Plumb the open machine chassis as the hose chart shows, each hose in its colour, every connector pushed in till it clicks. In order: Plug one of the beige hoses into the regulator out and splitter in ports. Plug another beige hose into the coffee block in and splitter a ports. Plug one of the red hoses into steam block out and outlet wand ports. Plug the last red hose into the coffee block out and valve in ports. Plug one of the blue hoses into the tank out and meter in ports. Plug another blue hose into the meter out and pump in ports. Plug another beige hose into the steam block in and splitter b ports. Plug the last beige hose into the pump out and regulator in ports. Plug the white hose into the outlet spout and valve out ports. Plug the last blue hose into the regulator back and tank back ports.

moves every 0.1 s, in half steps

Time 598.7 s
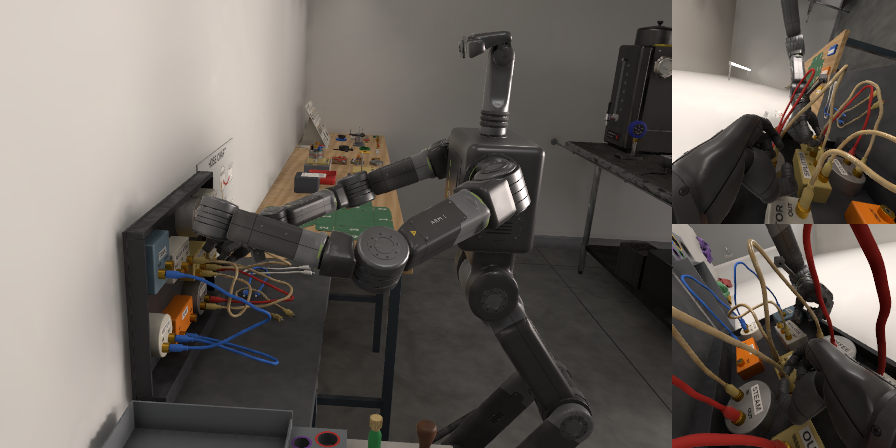C517 R436630582437560451498436423000t519539604i519555607m506545562r490543556l478542551e518604681 L439605559453570553462538416013t518473606i517433607m506457575r490459566l478461559e524593507

R495490506
hold
L504496501
hold
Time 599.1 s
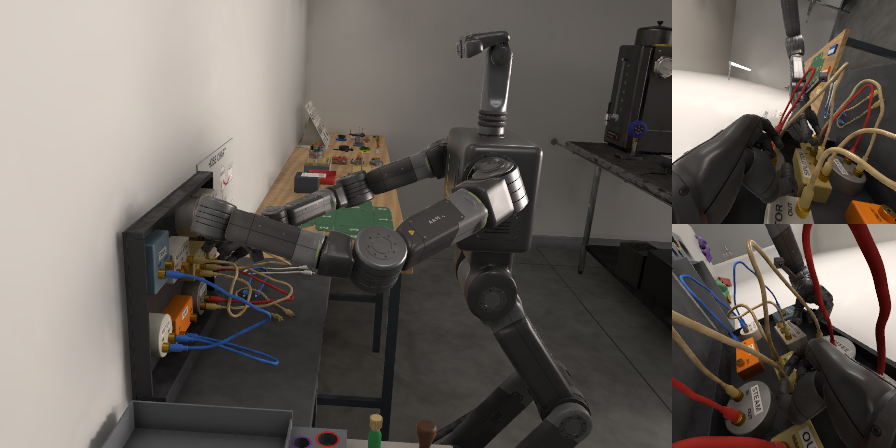C517 R436629582437561452497436423000t519539604i519555608m506545562r490543556l478542551e517604681 L439605559453570553462538416013t518473606i517433607m506457575r490459566l478461559e524593507

Rt502518490i504482488m500500501r500500501l500500501
Rt501509496i502491494m500499505r500499504l501499503
Rt499497501i499502499m500497508r500498508l501498507
Rt498494502i498507500m500499507r500499505l500499504
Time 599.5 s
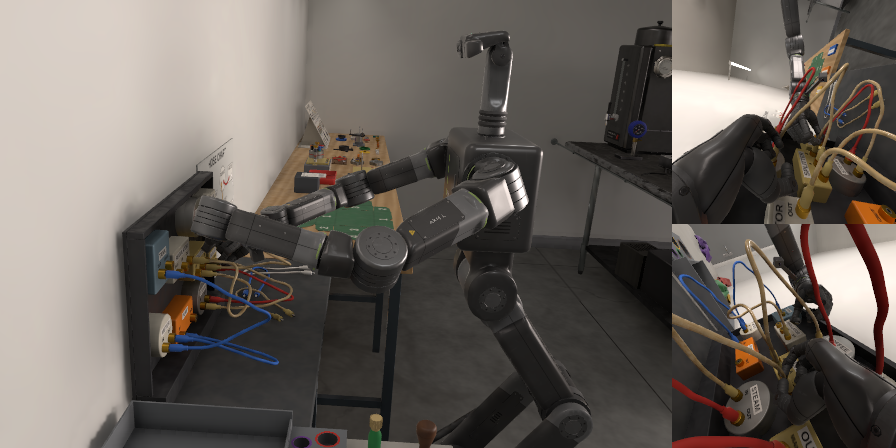C517 R436629583437560452497436423000t519538605i521556608m506543567r490541560l479540554e517603682 L439605559453570553462538416013t518473606i517433607m506457575r490459566l478461559e524593507

Rt498493502i497507500m500500506l500499502
Rt498495501i498505500m500501505r500500502l500500502
Rt499498500i499501500m500500502
Rt500501500i500499500m500500501r500500502
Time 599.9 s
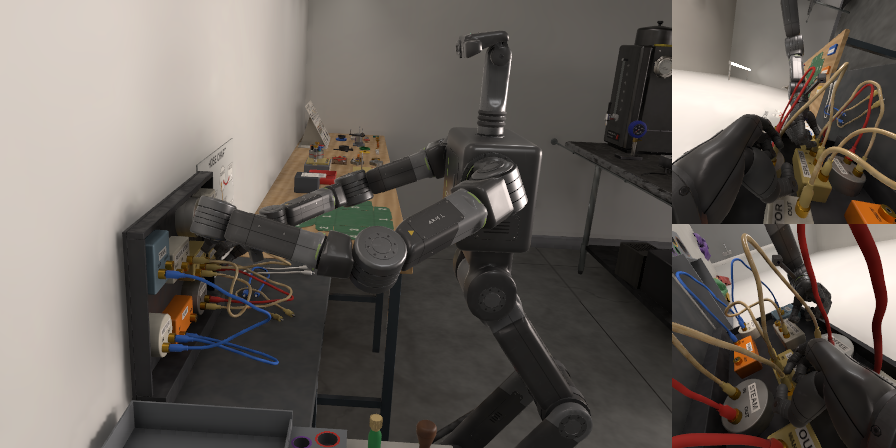C517 R435629583436560452497436423007t517531606i518563608m506543574r490541564l478540558e517603681 L439606559453570553462538416013t518473606i517433607m506457575r490459566l478461559e524593507

R510492510r500500502l500500501 L509494502
R518480523502500501500 L519488501499498502500
R522476541507498500500r500499501 L526486502495496504500e521498471
R519480559514496501500l501499501 L529486501492494507500
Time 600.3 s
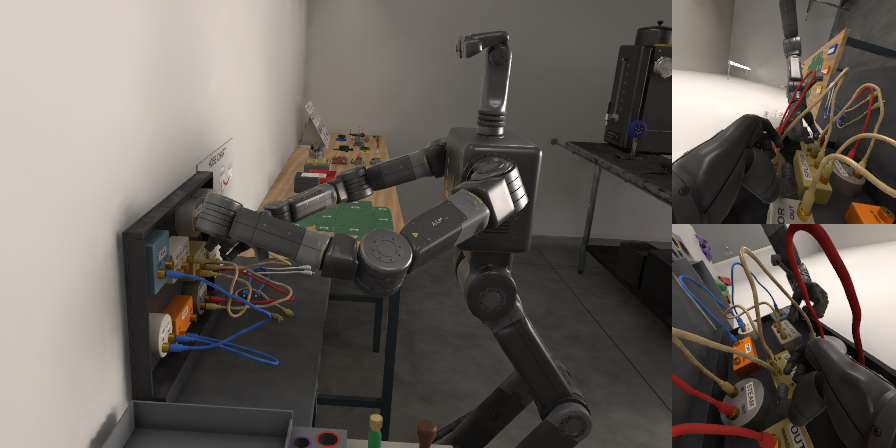C517 R437626587436561453497438422005t517533606i518562608m506543574r490541566l478540559e517599688 L441604559451571551462536415013t518473606i517433607m506457575r490459566l478461559e527593503

R515494574522494504500 L530488503488492509500
R514510582528492506500 L530490503486490509500
R513528587532490507500 L530490503484488511500
R511542586534490508500 L530494503484488511500
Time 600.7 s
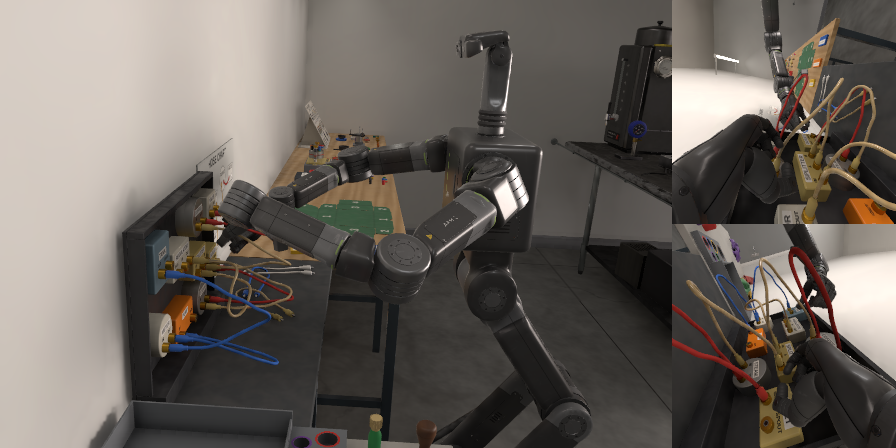C517 R440629603436567462504453412005t517533606i518562608m506543574r490540566l479539560e518587700 L447602558443571541467525409013t518473606i517433607m506457575r490459566l478461559e534592496

R508550580533488509500 L529496501484488511500
R506556579533486509500 L529498501484488511500
R503560577533484509500 L529502501484488508500
R502560574532484511500 L530502503484488508500
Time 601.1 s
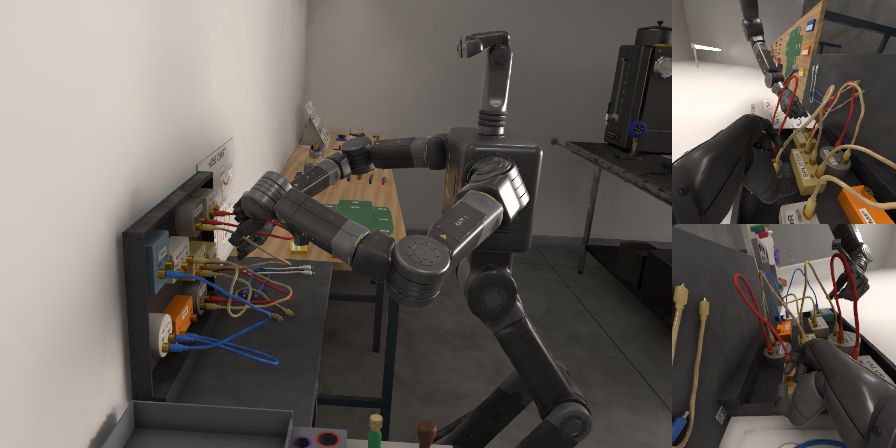C517 R441640619434570472515476404005t517533606i518562608m506543574r490540566l479539560e520583705 L452603558435571527474512404013t518473606i517433607m506457575r490459566l478461559e540591489

R498560573530482513500 L530504503484490508500
R496558566526480512500 L529506501484492508500
R493554557523480509500 L527508500488494506500
R491546543515484506500 L529508501495496504500
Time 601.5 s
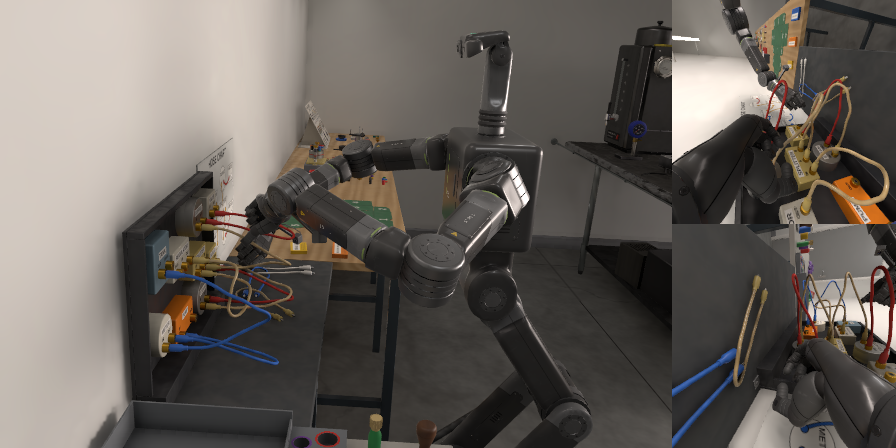C517 R440653633432569476529496404005t517533606i518562608m506543574r490540566l479539560e522586706 L457604558430570515479501402013t518473606i517433607m506457575r490459566l478461559e545589485

R490534527509490504500 L524508501499498502500
R493522512503494502500
R496512505
hold
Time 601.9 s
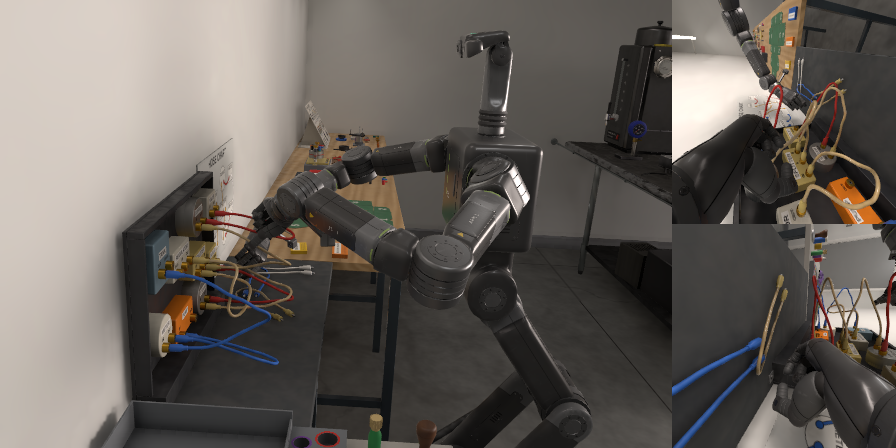C517 R438658637432569475535500406005t517533606i518562608m506543574r490540566l479539560e521590704 L460605557429569514480500402013t518473606i517433607m506457575r490459566l478461559e548588484

hold
hold
Re502508501
Re506520502 Le498492499
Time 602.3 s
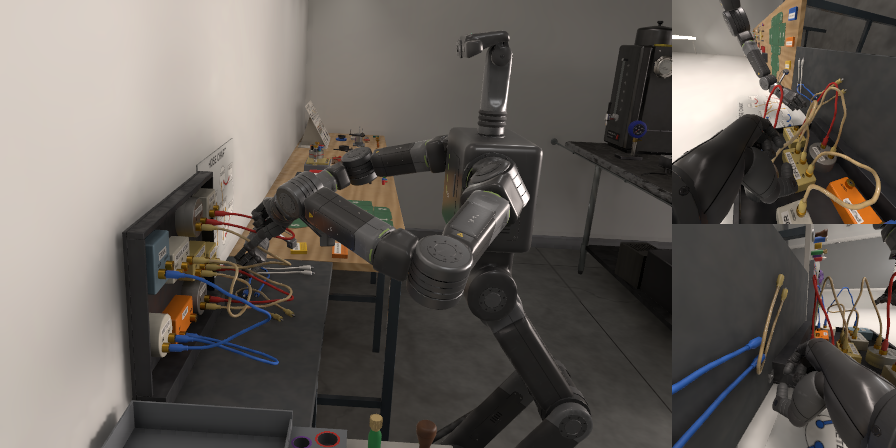C517 R438658637432569475535500406005t517533606i518562608m506543574r490540566l479539560e521591704 L460605557429569514480500402013t518473606i517433607m506457575r490459566l478461559e548588484

Re512532501
Re513536500
Re514538498
Re515540496
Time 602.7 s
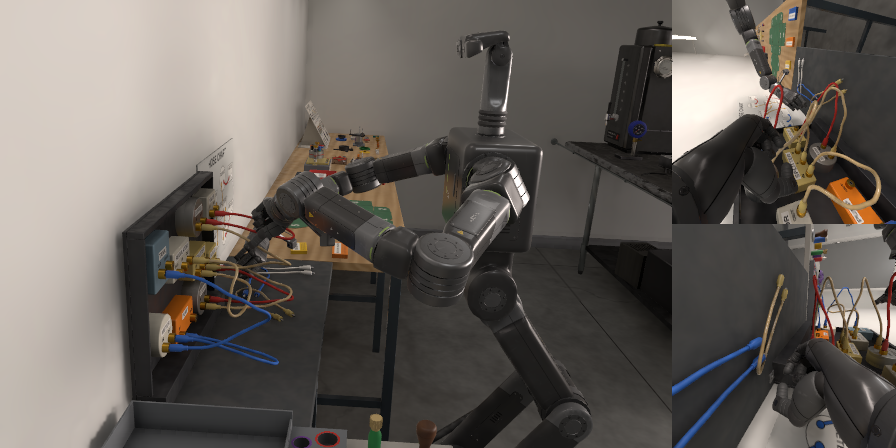C517 R438658637432569475535500406005t517533606i518562608m506543574r490540566l479539560e524598704 L460605557429569515480500402013t518473606i517433607m506457575r490459566l478461559e548587484

Re515540494
Re514540491
Re514540488
Re515542484
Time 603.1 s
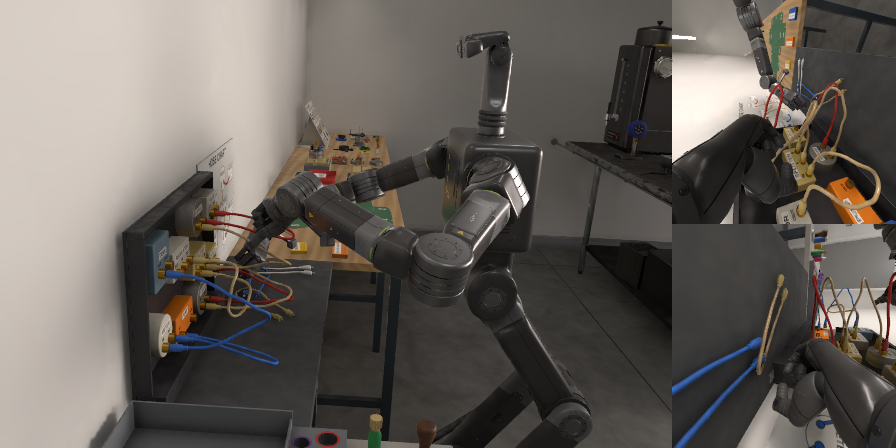C517 R438658637432569475535500406005t517533606i518562608m506543574r490540566l479539560e527606703 L460605557429569514480500402013t518473606i517433607m506457575r490459566l478461559e548587484

Re514542481
Re514542478
Re513542472 L503498502
Re513540470
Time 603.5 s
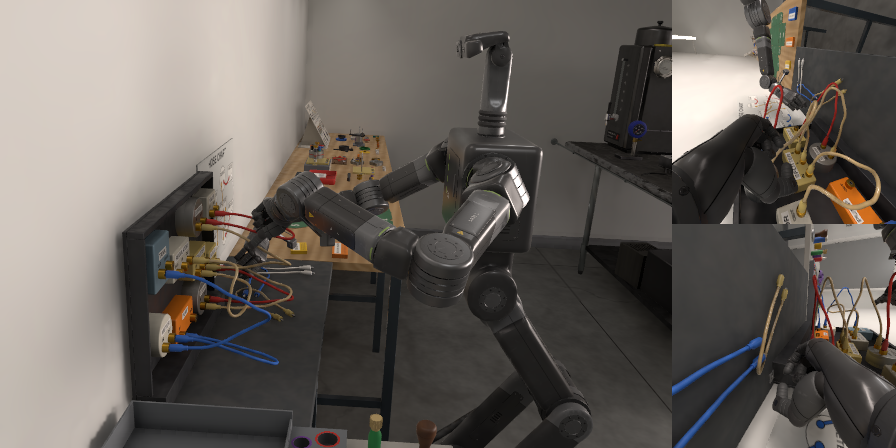C517 R438658637432569475535500406005t517533606i518562608m506543574r490540566l479539560e531615699 L460605557429569515480500402013t518473606i517433607m506457575r490459566l478461559e548587484

Re512538467
Re507528473
R502498501
hold
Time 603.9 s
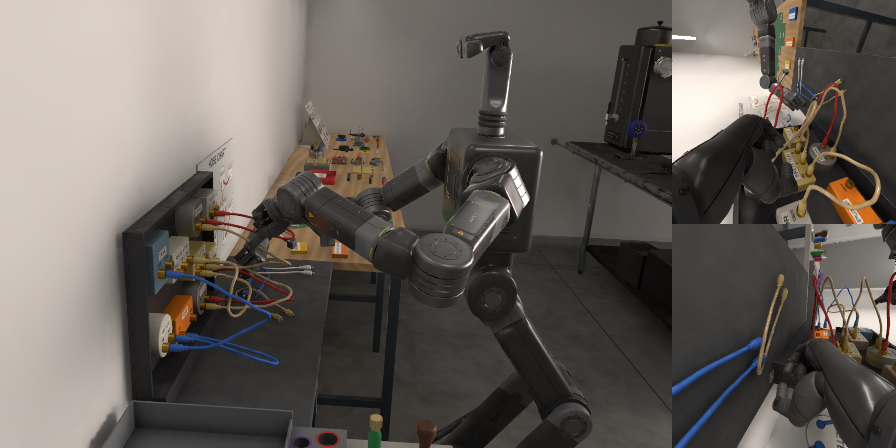C517 R438658637432569475535500406005t517533606i518562608m506543574r490540566l479539560e533620694 L460605557429569514480500402013t518473606i517433607m506457575r490459566l478461559e548587484

hold
R502524501t500497500i500502500
R502546501501500498500
R503552500t500497500
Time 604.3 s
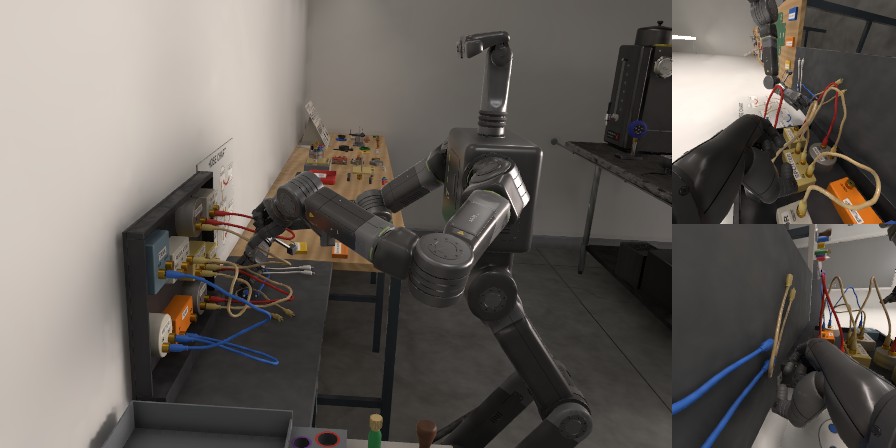C517 R438665637433570475535500406008t517530606i518564608m506543574r490540566l479539560e533621692 L460605557429569514480500402013t518473606i517433607m506457575r490459566l478461559e548587484

R502538501
R502528501500498500500
R502518501
R503510502
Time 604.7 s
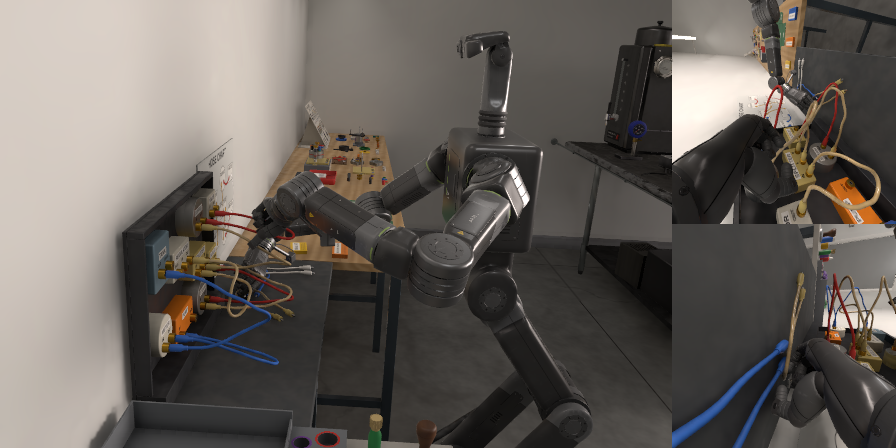C517 R437670637433569475535500406009t517529606i518564607m506543574r490540566l479539560e532622689 L460605557429569514480500402013t518473606i517433607m506457575r490459566l478461559e548587484

Ri499501500
hold
hold
Ri500501501
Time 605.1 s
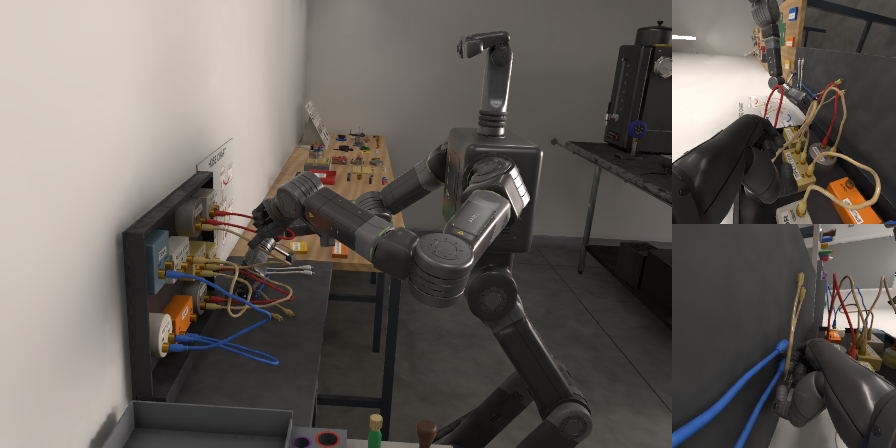C517 R437670637433569475535500406009t517529606i518564607m506543574r490540566l479539560e532622689 L460605557429569514480500402013t518473606i517433607m506457575r490459566l478461559e548587484

Rt500505500i500496501
hold
Ri501495500
R505506504t500502500i501494500
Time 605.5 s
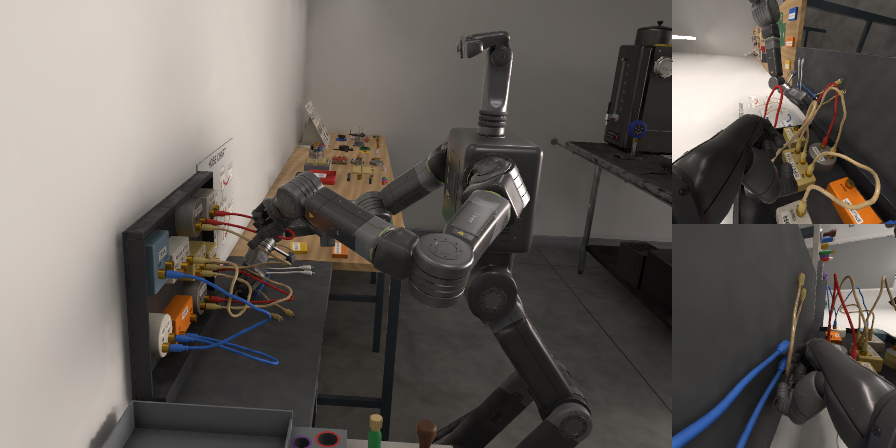C517 R438671637433570475535500406003t517534606i518560608m506543574r490540566l479539560e532622689 L460606557429569515480500402013t518473606i517433607m506457575r490459566l478461559e548587484

Ri501494500
Rt500501500i500495500
Rt500502500i500494499
Rt500503500i501494499
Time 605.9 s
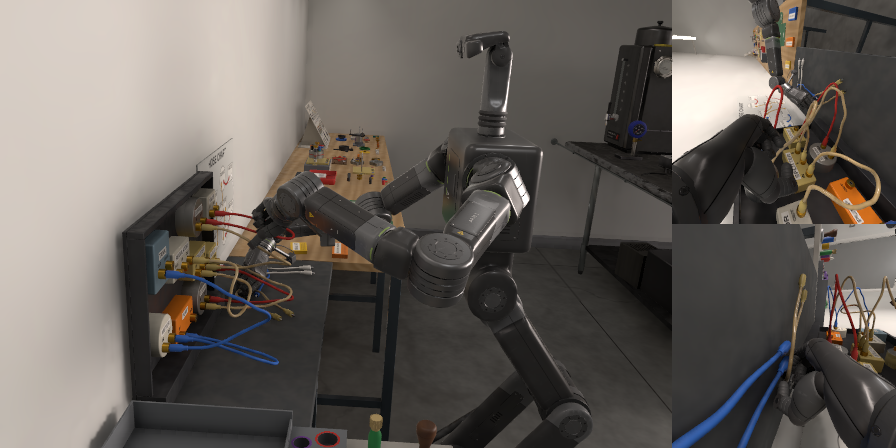C517 R438671637433570475535500406000t517536607i519555609m506543574r490540566l479539560e532622689 L460605557429569515480500402013t518473606i517433607m506457575r490459566l478461559e548587484

Rt500503500
Rt500504499i501494498
Rt501502498i501496497
Rt501509495i502490494m500500498r500501498l500501498
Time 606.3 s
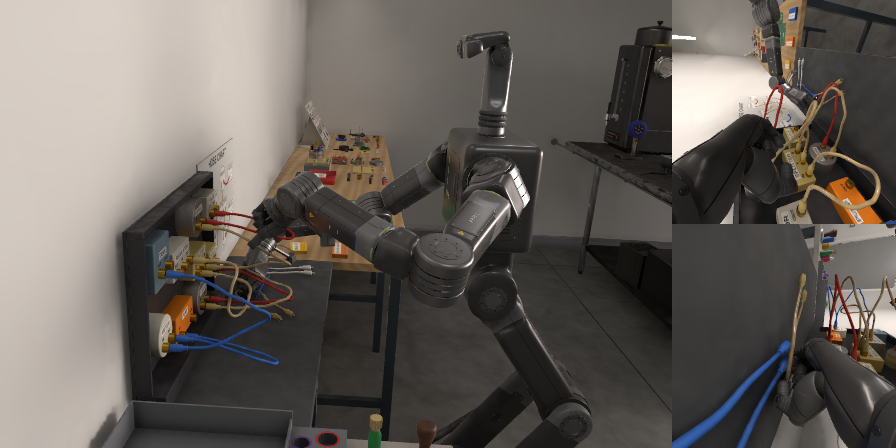C517 R438671637433570475535500406000t518536607i519553609m506543574r490540566l479539560e532622689 L460605557429569514480500402013t518473606i517433607m506457575r490459566l478461559e548587484

Rt502515491i503485490m500500497r500500497l501500497
Rt502516491i504484489m500500497r500500497l501500497
R502490501m500500497r500500497l501500497
R500476500m500500497r500500497
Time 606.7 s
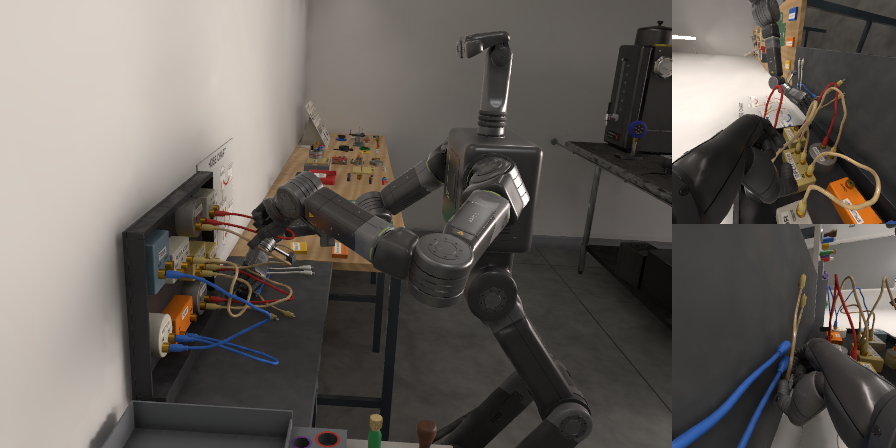C517 R438670637433570475535500406000t518537606i519552608m506543570r490540562l479539556e532622689 L460605557429569515480500402013t518473606i517433607m506457575r490459566l478461559e548587484

R500460500500502500500t501514493i503486491m500500497r500500497l500500498
R501450498500504500500t501509495i502491494m500500497r500500497l500500498
R504440498500508497500t500507497i501492496m500500497l500500498
R508424496499516492500m500500497r500501497l500501498
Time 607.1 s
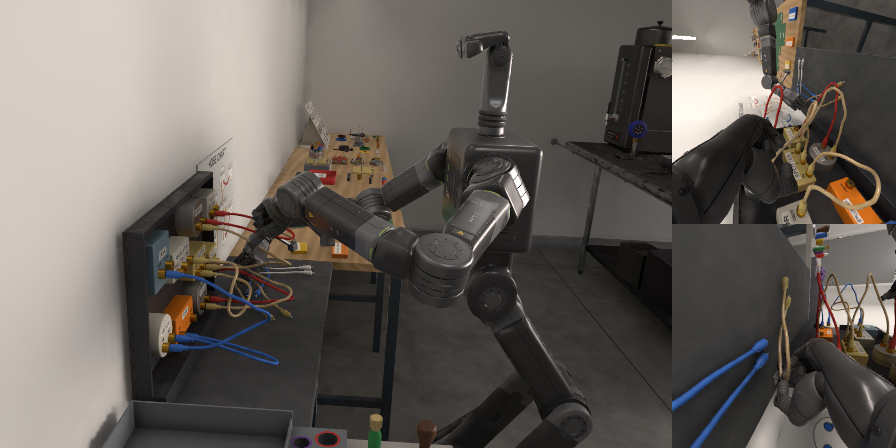C517 R438659636433571478531500405000t518537606i519552608m507543566r490540559l479539553e532620693 L460605557429569515480500402013t518473606i517433607m506457575r490459566l478461559e548587484

R515416494498522489500m500500497e503486530
R520414490498526486500i502492495m500501498l500501499
R521420488496528485500r499501499l500501499
R524424485496528485500m500501499
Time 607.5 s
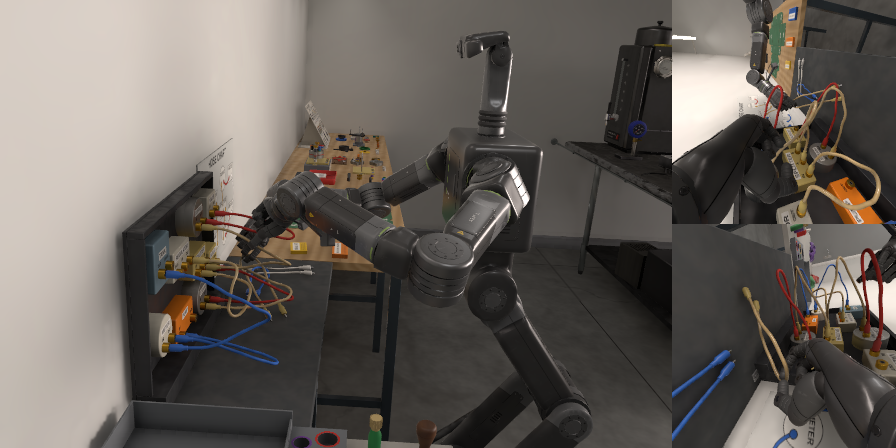C517 R442643634437577489513496401000t518537606i522551608m507544563r490541557l478541552e533617699 L460605557429569514480500402013t518473606i517433607m506457575r490459566l478461559e548587484

R527428483495528486500r500501499l500501499
R531432481495530486500r500502499
R535434479494530485500
R539436477494528485500
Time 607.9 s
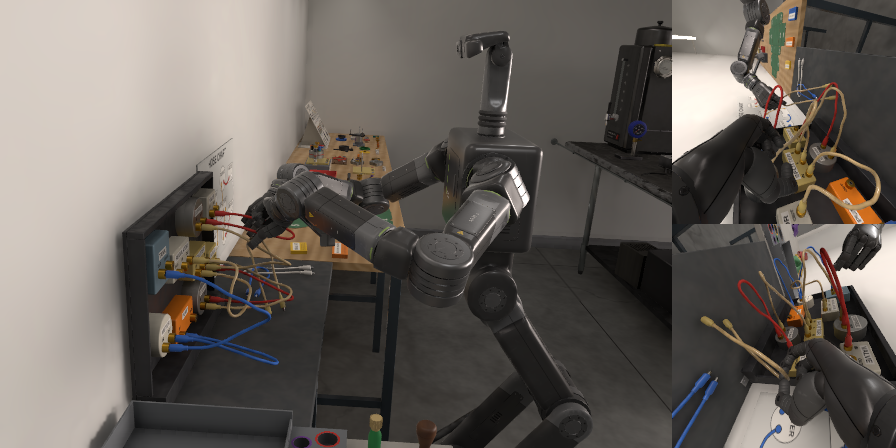C517 R448629630444583499492493401000t517539605i522550607m507545563r490543556l478542551e532614702 L460605557429569514480500402013t518473606i517433607m506457575r490459566l478461559e548587484

R546436472494528485500
R552434466492526487500t502507497i499493496
R552438466493522490500t502508497i499492495
R550450470496516492500t502510496i500490494
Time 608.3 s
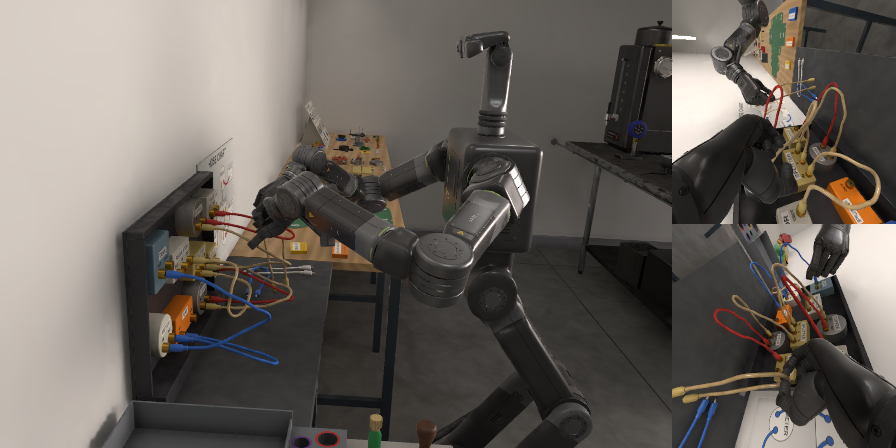C517 R459617624451587504475490404000t516539605i520551608m507545563r490543556l478542551e529612700 L460605557429569514480500402013t518473606i517433607m506457575r490459566l478461559e548587484

R541462475496510495500t503509496i502491494
R533472482t503506498i501493496
R521482488
R511490496
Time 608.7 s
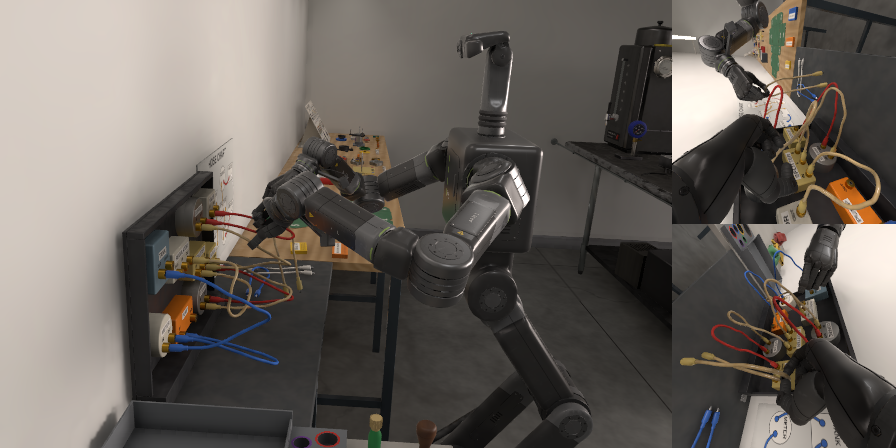C517 R464612620452588504472489405000t516540604i519550607m507545563r490543556l478542551e528611698 L460605557429569514480500402013t518473606i517433607m506457575r490459566l478461559e548587484

hold
R503498502
hold
hold
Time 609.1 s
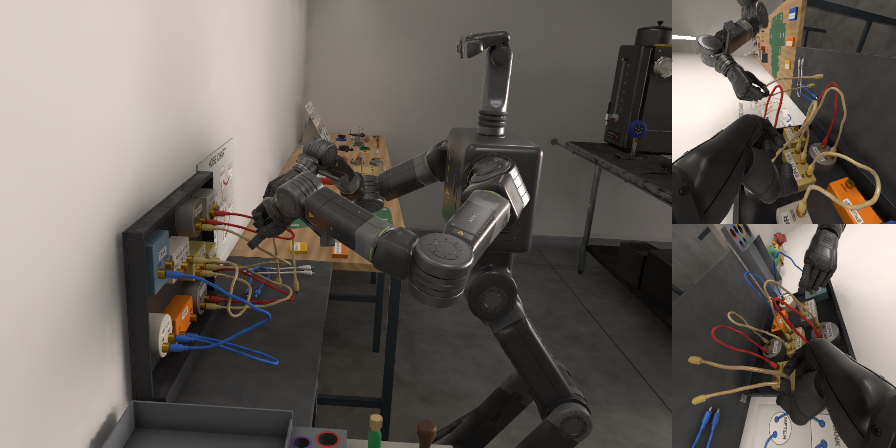C517 R464612620452588504472489405000t516540604i519550607m507545563r490543556l478542551e528611697 L460605557429569515480500402013t518473606i517433607m506457575r490459566l478461559e548587484

hold
hold
hold
hold
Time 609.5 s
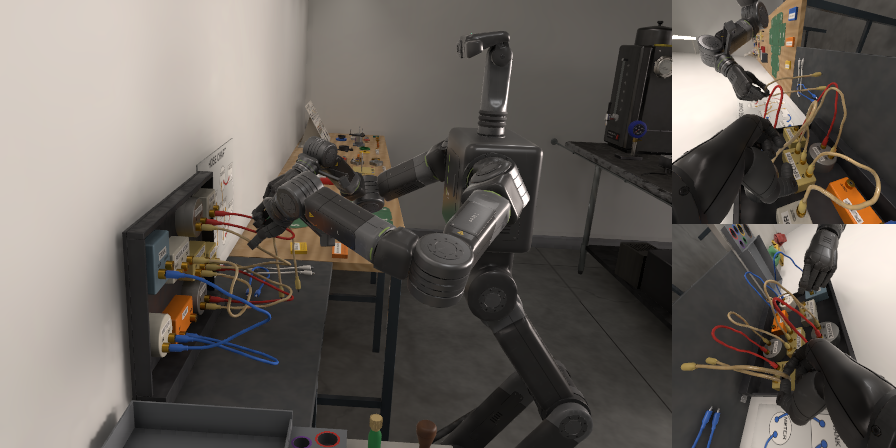C517 R464612620453588504472489405000t516540604i519550607m507545563r490543556l478542551e528611697 L460605557429569515480500402013t518473606i517433607m506457575r490459566l478461559e548587484

hold
hold
hold
hold
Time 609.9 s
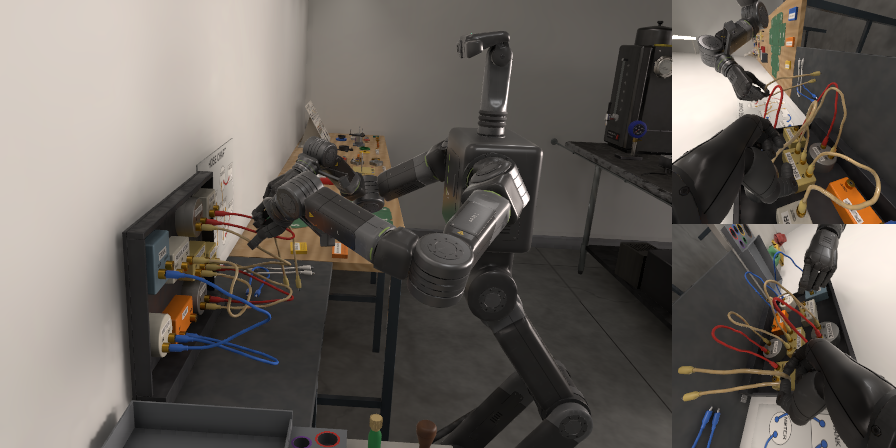C517 R464612620453588504472489405000t516540604i519550607m507545563r490543556l478542551e528611697 L460605557429569514480500402013t518473606i517433607m506457575r490459566l478461559e548587484

hold
hold
hold
hold
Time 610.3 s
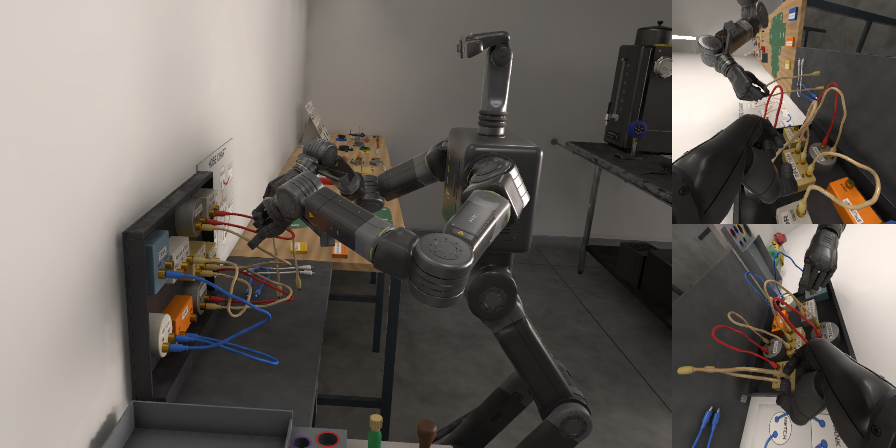C517 R464612620453588504472489405000t516540604i519550607m507545563r490543556l478542551e528611697 L460605557429569514480500402013t518473606i517433607m506457575r490459566l478461559e548587484

hold
hold
hold
hold
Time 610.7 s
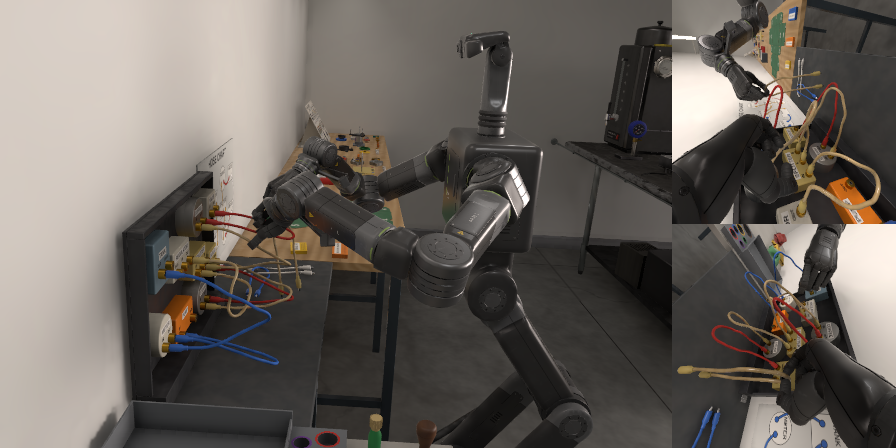C517 R464612620453588504472489405000t516540604i519550607m507545563r490543556l478542551e528611697 L460605557429569514480500402013t518473606i517433607m506457575r490459566l478461559e548587484

hold
hold
hold
hold
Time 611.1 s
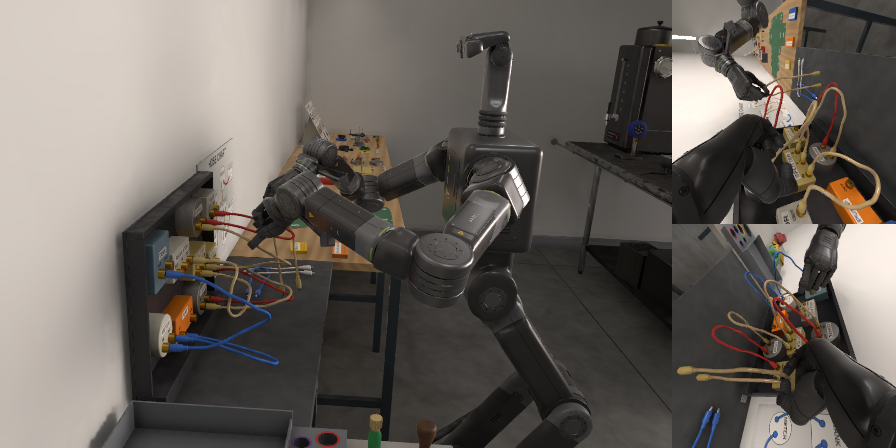C517 R464612620453588504472489405000t516540604i519550607m507545563r490543556l478542551e528611697 L460605557429569514480500402013t518473606i517433607m506457575r490459566l478461559e548587484

hold
hold
hold
hold
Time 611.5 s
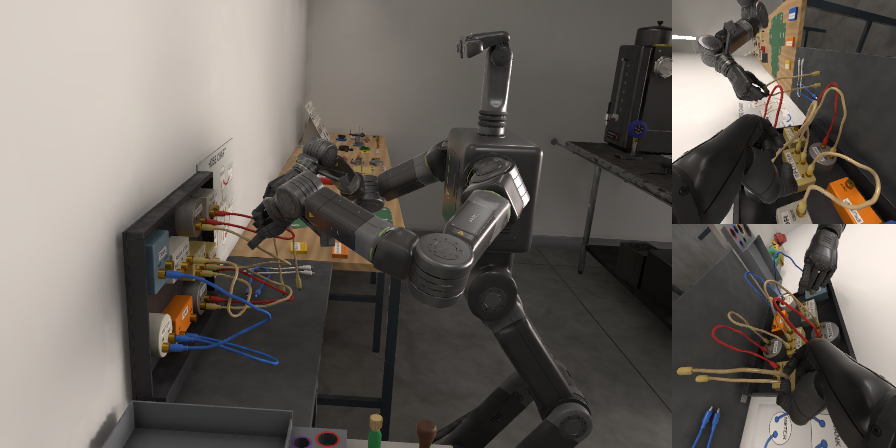C517 R464612620453588504472489405000t516540604i519550607m507545563r490543556l478542551e528611697 L460605557429569514480500402013t518473606i517433607m506457575r490459566l478461559e548587484

hold
hold
hold
Re501512488
R502498501e505530469
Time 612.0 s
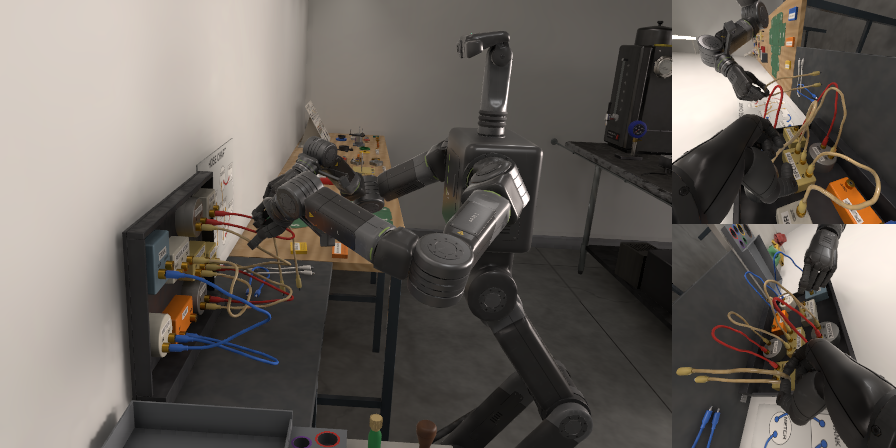C517 R464612620453588504472489405000t516540604i519550607m507545563r490543556l478542551e528612697 L460605557429569514480500402013t518473606i517433607m506457575r490459566l478461559e548587484

Re510544453
Re513546442
Re512544440
Re509530454
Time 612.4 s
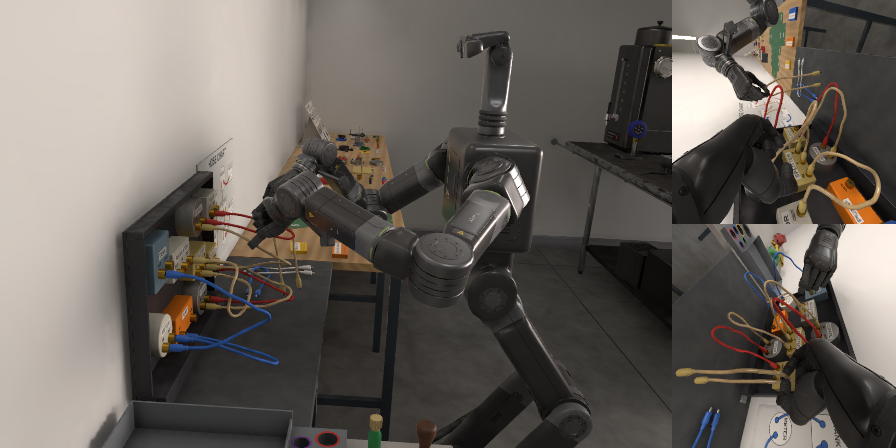C517 R464612620453588504472489405000t516540604i519550607m507545563r490543556l478542551e530621686 L460605557429569514480500402013t518473606i517433607m506457575r490459566l478461559e548587484

hold
R502496504502500501500
R502498504
hold
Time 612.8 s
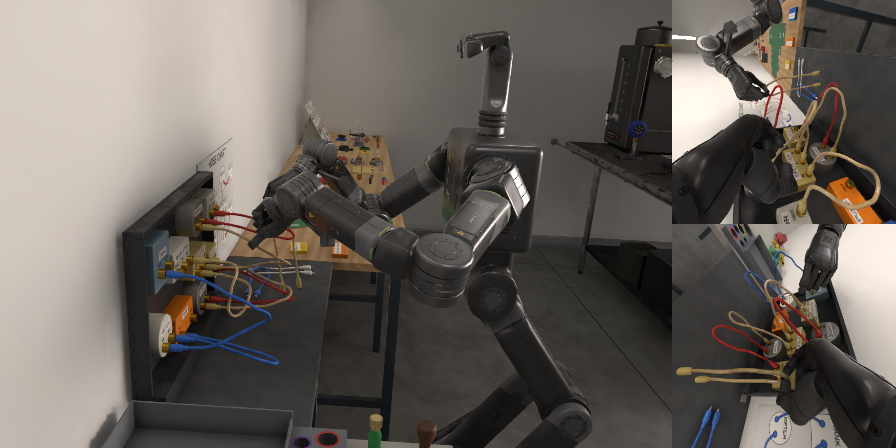C517 R464612620452588504472490405000t516540604i519550607m507545563r490543556l478542551e531623683 L460605557429569514480500402013t518473606i517433607m506457575r490459566l478461559e548587484

hold
R494498498497504498500
R488498496492506494500
R485498496487510490500
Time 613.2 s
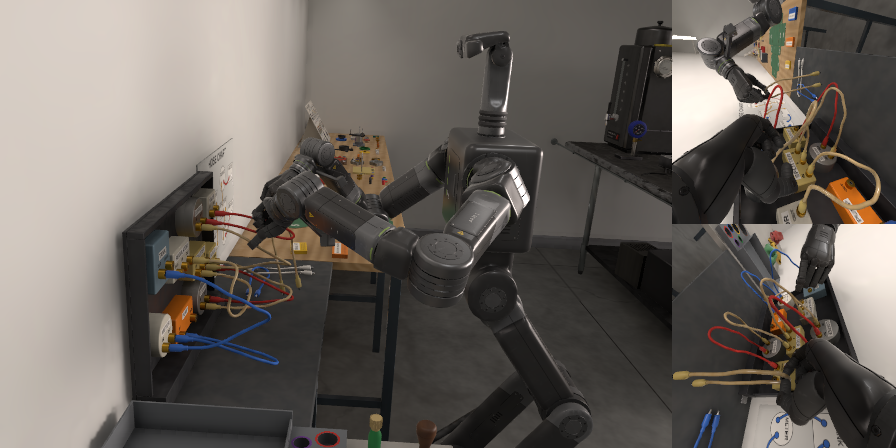C517 R463613619454589503470488405000t516540604i519550607m507545563r490543556l478542551e530622682 L460605557429569515480500402013t518473606i517433607m506457575r490459566l478461559e548587484

R487498498482514487500e498498496
R491498498478518486500e500496507
R492498501475518487500e502502507
R493500500475516487500
